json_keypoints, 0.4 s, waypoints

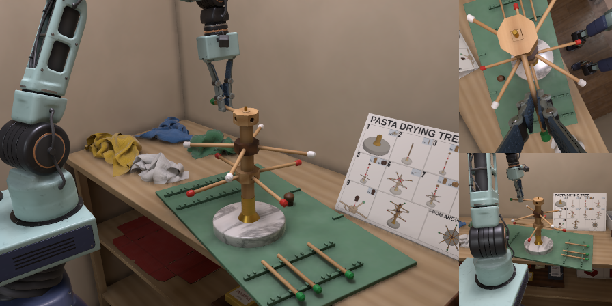R 534 48 347, -1 -14 -99, -100 10 0, 8. Base. Camera -132 -966 700, 51 77 -38, 82 -57 -5
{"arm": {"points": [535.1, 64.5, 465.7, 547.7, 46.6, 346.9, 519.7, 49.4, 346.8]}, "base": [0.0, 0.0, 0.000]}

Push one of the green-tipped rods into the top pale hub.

{"arm": {"points": [534.0, 50.7, 465.6, 542.6, 33.1, 346.8, 522.7, 35.0, 346.8]}}
